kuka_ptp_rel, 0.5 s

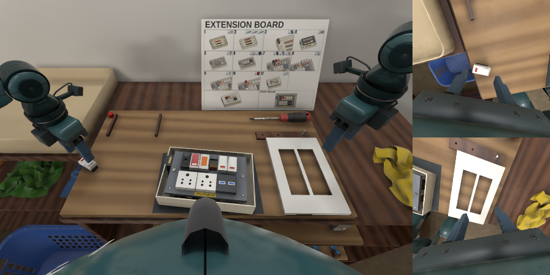R joints 74 66 -68 116 87 -99 18, 400 -300 163, 0 -1 -100, 50 -87 1, 60. L joints 78 67 -86 108 84 -85 13, 422 326 91, -1 -1 -100, -47 -88 1, 59. Torso joints 381. Base. Head 0 49. Camera 107 0 506, 66 0 -75, 0 -100 0

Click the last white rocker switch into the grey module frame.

R: PTP_REL {A1 0.03, A2 -0.04, A3 0.00, A4 0.01, A5 0.00, A6 -0.04, A7 0.05}
L: PTP_REL {A1 -0.83, A2 -0.05, A3 -0.32, A4 -0.28, A5 -0.61, A6 0.97, A7 -0.15}
